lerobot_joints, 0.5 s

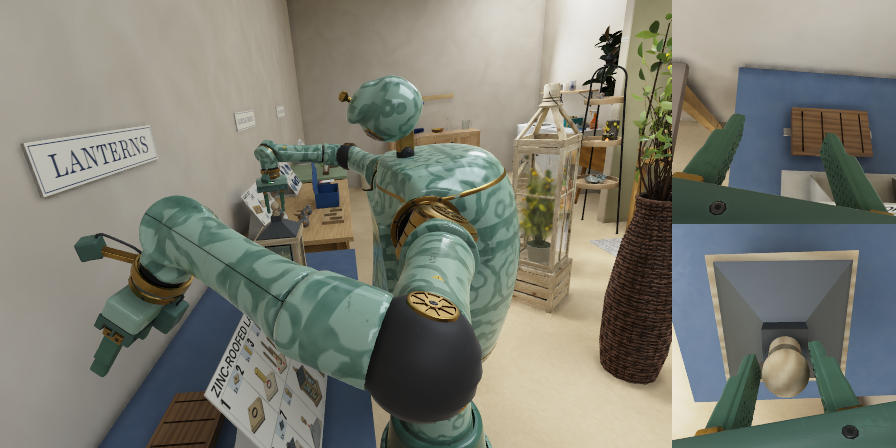R joints 113 74 -100 81 -127 120 -135, 449 -531 324, 1 0 -100, 98 19 1, 42. L joints 121 77 -100 117 -121 79 10, 505 357 402, 64 -10 -76, -17 -98 -1, 65. Torso joints 379. Base. Camera 184 770 689, 4 -94 -33, -99 0 -10
{"right_j1.pos": 113.2, "right_j2.pos": 74.3, "right_j3.pos": -100.0, "right_j4.pos": 80.9, "right_j5.pos": -127.5, "right_j6.pos": 120.3, "right_j7.pos": -135.5, "right_grip.pos": 38, "left_j1.pos": 121.4, "left_j2.pos": 77.2, "left_j3.pos": -99.8, "left_j4.pos": 117.0, "left_j5.pos": -121.4, "left_j6.pos": 79.4, "left_j7.pos": 10.0, "left_grip.pos": 59, "t1.pos": 379.3, "forward.pos": 0.0, "left.pos": 0.0, "turn_left.pos": 0.0}

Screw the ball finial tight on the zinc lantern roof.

{"right_j1.pos": 113.4, "right_j2.pos": 74.3, "right_j3.pos": -100.1, "right_j4.pos": 80.9, "right_j5.pos": -127.4, "right_j6.pos": 120.4, "right_j7.pos": -137.8, "right_grip.pos": 20, "left_j1.pos": 121.4, "left_j2.pos": 77.3, "left_j3.pos": -99.7, "left_j4.pos": 117.0, "left_j5.pos": -121.4, "left_j6.pos": 79.5, "left_j7.pos": 9.9, "left_grip.pos": 59, "t1.pos": 379.1, "forward.pos": 0.0, "left.pos": 0.0, "turn_left.pos": 0.0}
